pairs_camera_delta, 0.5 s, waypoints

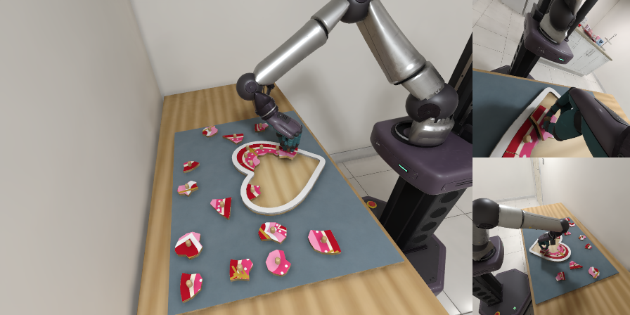R 171 -32 789, 12 76 63, 91 18 -38, 1, tips 15 35 125, 16 58 126, 7 44 65, -10 42 58, -21 41 52. Base. Camera 561, -11 -76 -64

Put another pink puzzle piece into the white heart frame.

position x=+0 y=+3 z=+2 rotation rx=+0.4 ry=-0.2 rz=+0.0 grip=-1 thumb thumb_x=+2 thumb_y=+10 thumb_z=-2 index index_x=+1 index_y=-10 index_z=-3 middle middle_x=+0 middle_y=+0 middle_z=+0 ring ring_x=+0 ring_y=+0 ring_z=+0 little little_x=+1 little_y=-1 little_z=+0 | base forward=+0 left=+1 turn_left=+0.0
